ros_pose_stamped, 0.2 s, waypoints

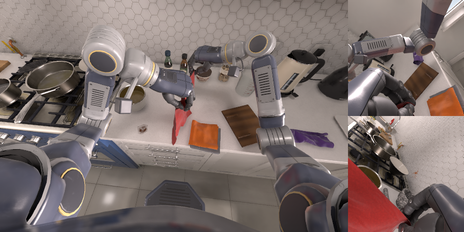R 554 -33 688, 20 29 -94, 30 89 34, 0, tips 14 45 122, 23 53 124, 6 54 124, -10 43 56, -22 42 51. L 348 6 726, 13 -18 -98, -11 97 -20, 0, tips 18 -48 121, 24 -57 126, 6 -50 123, -10 -43 56, -22 -42 51. Base. Head 6 57. Camera 104 7 1049, 54 5 -84, 10 -100 0
right_pose: {position: {x: 0.5540, y: -0.0328, z: 0.6881}, orientation: {x: 0.167, y: 0.970, z: 0.162, w: 0.073}}
right_gripper: {position: 0.0000}
right_thumb: {thumb_x: 0.0143, thumb_y: 0.0447, thumb_z: 0.1223}
right_index: {index_x: 0.0235, index_y: 0.0530, index_z: 0.1244}
right_middle: {middle_x: 0.0060, middle_y: 0.0539, middle_z: 0.1244}
right_ring: {ring_x: -0.0098, ring_y: 0.0430, ring_z: 0.0556}
right_little: {little_x: -0.0219, little_y: 0.0418, little_z: 0.0510}
left_pose: {position: {x: 0.3478, y: 0.0059, z: 0.7262}, orientation: {x: -0.060, y: 0.992, z: -0.095, w: 0.058}}
left_gripper: {position: 0.0000}
left_thumb: {thumb_x: 0.0184, thumb_y: -0.0481, thumb_z: 0.1211}
left_index: {index_x: 0.0239, index_y: -0.0566, index_z: 0.1258}
left_middle: {middle_x: 0.0056, middle_y: -0.0496, middle_z: 0.1230}
left_ring: {ring_x: -0.0101, ring_y: -0.0433, ring_z: 0.0558}
left_little: {little_x: -0.0219, little_y: -0.0418, little_z: 0.0509}
base: {forward: 0.0000, left: 0.0000, turn_left: 0.000}
head: {pan: 0.098, tilt: 0.999}

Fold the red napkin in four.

right_pose: {position: {x: 0.5494, y: -0.0202, z: 0.7018}, orientation: {x: 0.104, y: 0.977, z: 0.167, w: 0.080}}
right_thumb: {thumb_x: 0.0174, thumb_y: 0.0586, thumb_z: 0.1157}
right_index: {index_x: 0.0218, index_y: 0.0464, index_z: 0.1217}
right_middle: {middle_x: 0.0055, middle_y: 0.0458, middle_z: 0.1202}
right_ring: {ring_x: -0.0102, ring_y: 0.0426, ring_z: 0.0558}
right_little: {little_x: -0.0215, little_y: 0.0419, little_z: 0.0512}
left_pose: {position: {x: 0.3385, y: 0.0046, z: 0.7275}, orientation: {x: -0.059, y: 0.991, z: -0.099, w: 0.064}}
left_thumb: {thumb_x: 0.0173, thumb_y: -0.0592, thumb_z: 0.1159}
left_index: {index_x: 0.0214, index_y: -0.0448, index_z: 0.1211}
left_middle: {middle_x: 0.0054, middle_y: -0.0454, middle_z: 0.1207}
left_ring: {ring_x: -0.0102, ring_y: -0.0435, ring_z: 0.0556}
left_little: {little_x: -0.0212, little_y: -0.0409, little_z: 0.0516}
base: {forward: -0.0001, left: 0.0000, turn_left: 0.000}
